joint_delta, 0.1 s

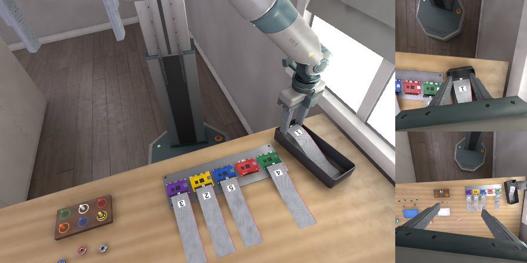R joints 110 21 -91 88 -72 96 -113, 622 -71 513, 0 0 -100, 0 100 0, 128. L joints 91 -11 140 107 103 43 105, 466 396 61, -5 -2 -100, -42 91 1, 55. Torso joints 924. Camera 1012 109 678, -68 -2 -73, 8 99 -11

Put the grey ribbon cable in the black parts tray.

L465497494474523505503490
